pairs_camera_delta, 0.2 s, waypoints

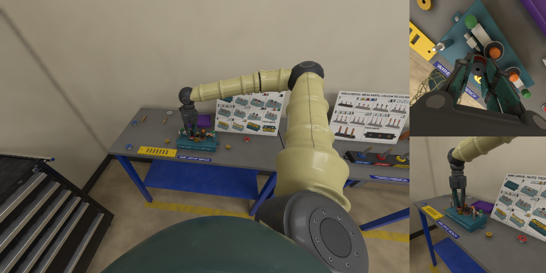R -81 -30 871, 1 71 70, 90 -31 30, 24. Base. Head -35 45. Camera 702, 0 -71 -71

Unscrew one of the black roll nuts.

position x=-1 y=+0 z=+1 rotation rx=+0.0 ry=-18.7 rz=-18.0 grip=-6 | base forward=+0 left=+0 turn_left=+0.0
